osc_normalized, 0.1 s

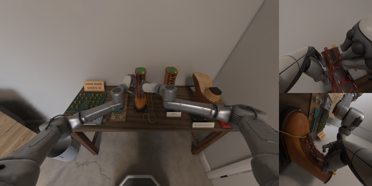R 711 -44 195, 96 9 -25, -10 99 -3, 0, tips 19 45 124, 19 59 125, 7 48 71, -11 46 63. L 754 34 182, 66 -40 -64, -70 -1 -72, 6, tips 17 -35 122, 18 -67 124, 7 -47 80, -11 -43 71. Base. Head 0 42. Camera 140 0 617, 74 0 -67, 0 -100 0

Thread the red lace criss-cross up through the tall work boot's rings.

[0.000, 0.000, 0.000, 0.000, 0.000, 0.000, 1.00, 0.000, 0.000, 0.000, 0.000, 0.000, 0.000, 0.000, 0.000, 0.000, 0.000, 0.000, 0.000, -0.006, 0.005, 0.012, 0.000, 0.000, 0.000, 0.90, 0.000, 0.000, 0.000, 0.000, 0.000, 0.000, 0.000, 0.000, 0.000, 0.000, 0.000, 0.000, 0.000, 0.000, 0.000, 0.000, 0.000]
